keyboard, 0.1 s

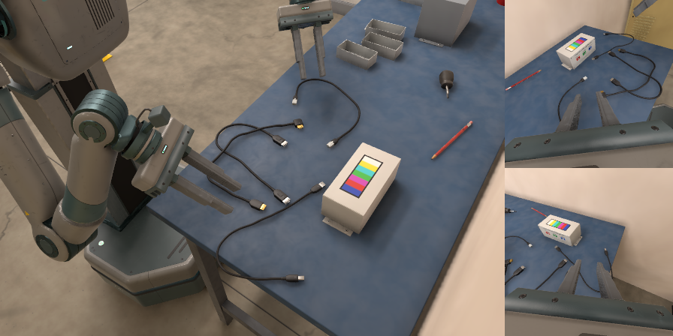R -90 585 418, 70 70 -14, -30 12 -95, 38. L 102 612 804, 10 71 -70, -99 0 -15, 36. Camera 730, -6 77 64, 100 8 0

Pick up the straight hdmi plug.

R> d6 f11 w12 i1 e1 j4 L> a9 f13 s4 i3 q1 j1 x3
